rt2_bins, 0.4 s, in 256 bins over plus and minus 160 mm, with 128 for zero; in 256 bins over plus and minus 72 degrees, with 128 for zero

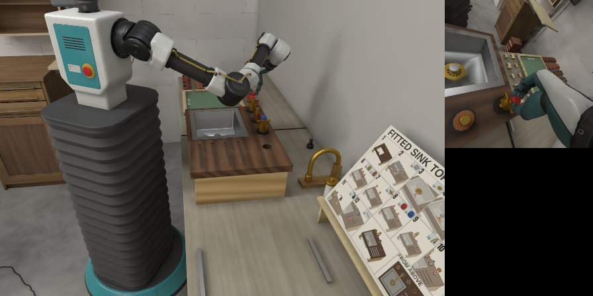R 430 -441 247, 0 0 -100, 27 96 0, 13, tips 14 32 124, 24 59 126, 6 61 125, -11 43 56, -22 42 51. Base. Camera -854 -803 786, 78 31 -54, 37 -93 1

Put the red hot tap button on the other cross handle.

0 129 128 126 128 129 128 255 128 124 130 128 130 129 128 130 129 128 128 128 128 128 128 128 128 128
